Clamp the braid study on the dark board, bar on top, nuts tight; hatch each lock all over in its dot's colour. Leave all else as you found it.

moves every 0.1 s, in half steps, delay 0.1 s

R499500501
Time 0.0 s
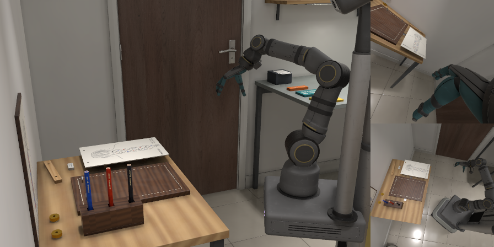C519 R544600633500600500402500518081t513490603i518589604m503590605e619570573

R494502500t500506501i500494501m500494500
R489506497t500511501i500489501m500488500
R487508496t500511501i500487501m500488500
R489506497t500512500i500489500m500488500
Rt500511500i500489500m500488500
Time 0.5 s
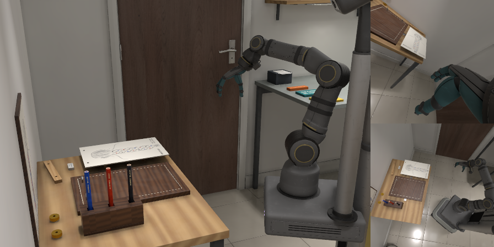C519 R543601633500600500402500518067t513499605i518578606m503579605e619570573

Rt500512500i500490500m500488500
Rt500512500i500489500m500488500
Rt500511500i500488500m500488500
Rt500510500i500487500m500488500
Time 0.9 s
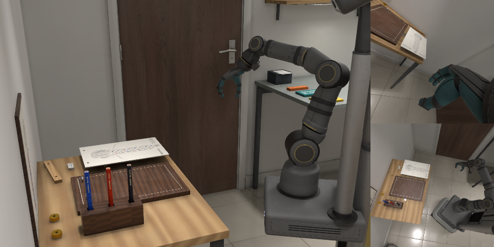C519 R543601632500600500402500518040t513513605i518565606m503565605e619570573

Rt500510500i500493500m500495500
Rt500504500i500495500m500495500
Rt500504500
Rt500503499i500496499m500497499
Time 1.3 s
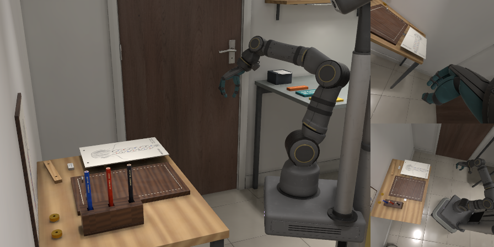C519 R543601633500600500402500518018t513523605i518554606m503555606e619570573

Rt501510497i500493497m500496498
Rt500501500i500501500m500499500
Ri500503501m500501501
hold
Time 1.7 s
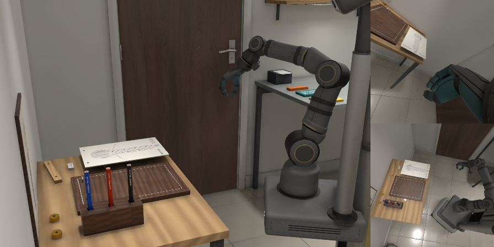C519 R543601633500600500402500518008t513529603i518549604m503551604e619570573

Rm500501500 B500501500
B499508500
R497500500 B498518500
B498522500
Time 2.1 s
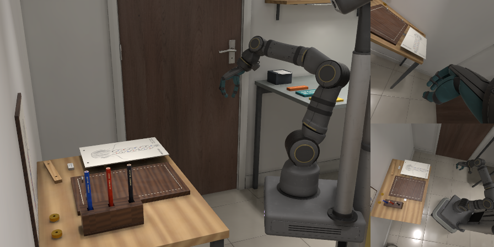C519 R543601632500600500402500518014t513526605i518552606m503553605e619570572

B499515500
hold
hold
hold
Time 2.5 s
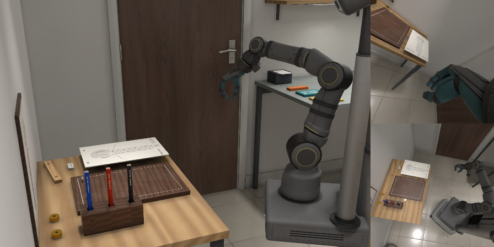C519 R542601625500600500402500518014t513526605i518552606m503553605e618570566

R499500501
hold
hold
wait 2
R499492501e500492500
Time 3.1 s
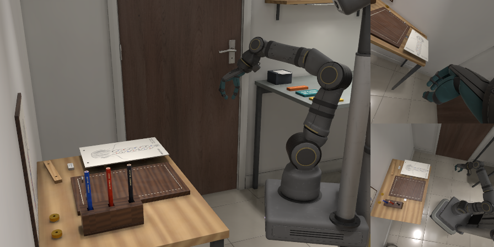C519 R542601626500600500402500518014t513526605i518552606m503553605e618570566

R499476501e500476500
R499456501e500458500
R497438500e497446500
R497432500e497442500
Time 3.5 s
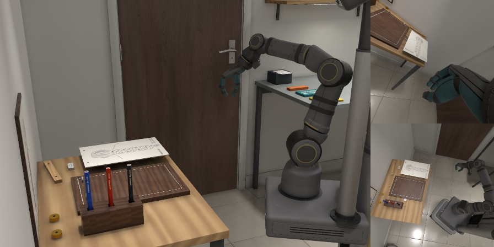C519 R542597626500600500402500518014t513526605i518552606m503553605e618567566

R497434500e497442500
R499440501e500444500
R499452501e503444500
R499468501e504456499
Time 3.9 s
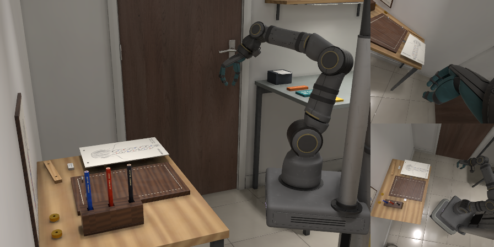C519 R542587626500600500402500518014t513526605i518552606m503553605e617558566

hold
hold
hold
hold
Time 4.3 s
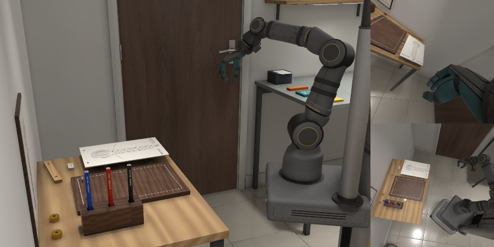C519 R542584626500600500402500518014t513526605i518552606m503553605e618553566

R492508500492510500500
R479520499480520500500
R463540498466540500500
R448558496452556501500
R432574495439572502500
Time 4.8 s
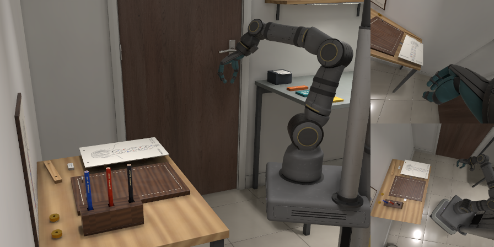C519 R540586626499600492404501527014t513526605i518552606m503553605e615552566

R424584492429582501500
R418592493425590500500
R416594491424592498500
R416596488425594497500
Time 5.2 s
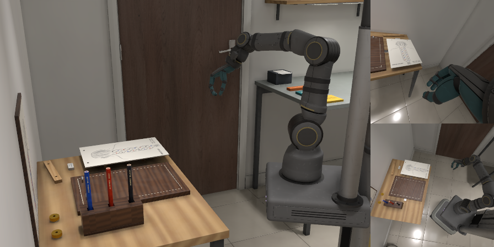C519 R528598623489591460422517560014t513526605i518553606m503553605e604550567

R418596487425594497500
R415598484426596495500
R415598484426596492500
R412598481428596491500
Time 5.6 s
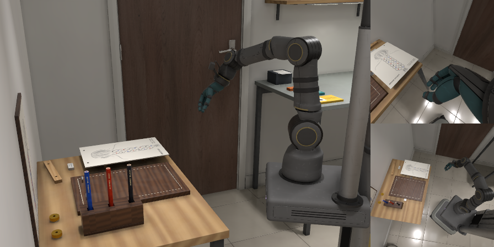C519 R514613620463569438460549578014t513526605i518553606m503553605e591550570

R412596478426596490500
R411594477428596488500
R412592476428594485500
R415586476432588487500
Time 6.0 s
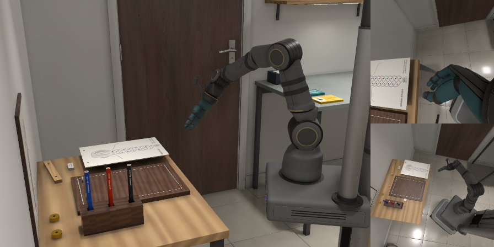C519 R499627617434547441502579561014t513526605i518553606m503553605e576553572

R425578477440580487500
R439560482452564489500
R457544486466546492500
R474524492479526496500
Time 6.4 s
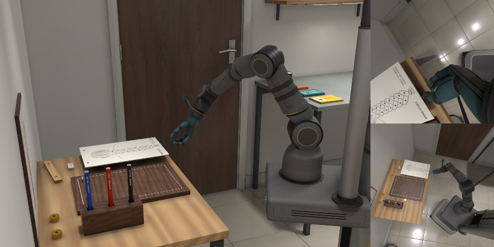C519 R486640614415536462528593524014t513526605i518553606m503553605e564559572

R487512496
hold
hold
hold
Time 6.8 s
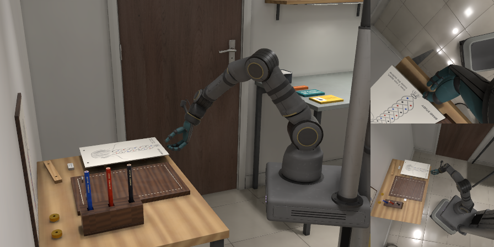C519 R483643613411534469532594511014t513526605i518553606m503553605e561561572

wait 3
R501498501
hold
hold
R487500496
R472502492
R455502486
R445502485
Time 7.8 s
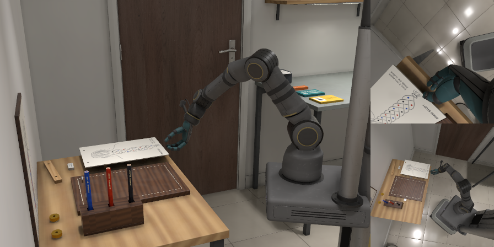C519 R481643613411534469532594512014t513526605i518553606m503553605e560561572

R440502484e466524489
R439502482500502500500
R445502482
R452500486
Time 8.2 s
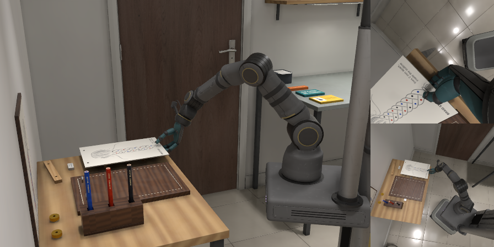C519 R472644610411534469532594511014t513526605i518553606m503553605e555565571

R469500492
hold
hold
Rt500503500i500496500m500497500
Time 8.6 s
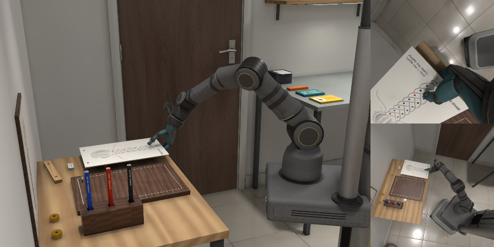C519 R466644608411534469532594511014t513526605i518553606m503553605e552567570

Rt500506500i500494500m500495500
Ri500494500
Rt500505500i500500499m500495500
Rt500505500m500495500
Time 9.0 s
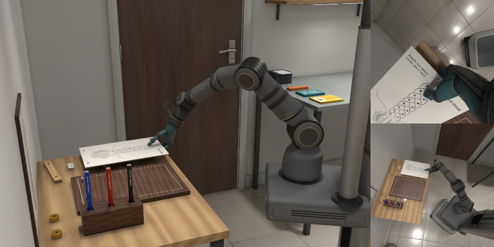C519 R466644608411534469532594511005t513530605i518548606m503549605e552567570

Rt500505500m500495500
Rt500503499i500497500m500499499
Rt501509496i500493498m500497497
Rt502514493i499489496m500495496
